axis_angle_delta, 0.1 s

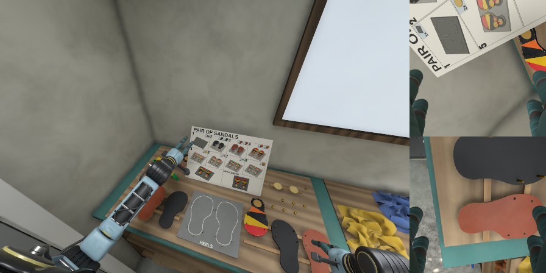R 342 -317 963, 17 0 -99, 99 0 17, 112, tips 19 -66 131, 19 66 131, -19 66 131, -19 -66 131. L 594 279 1087, 91 8 -40, -38 51 -77, 112, tips 19 66 131, 19 -66 131, -19 -66 131, -19 66 131. Base. Head 16 39. Camera 135 24 1586, 75 22 -62, 28 -96 0

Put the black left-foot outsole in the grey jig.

right position: 0.0 0.0 0.0; thumb: 0.0 0.0 0.0; index: 0.0 0.0 0.0; middle: 0.0 0.0 0.0; ring: 0.0 0.0 0.0
left position: -12.2 3.5 -9.3; rotation: -0.41 0.81 0.41 35.7; thumb: 0.0 0.0 0.0; ring: 0.0 0.0 0.0
base: 0.0 0.0 0.0
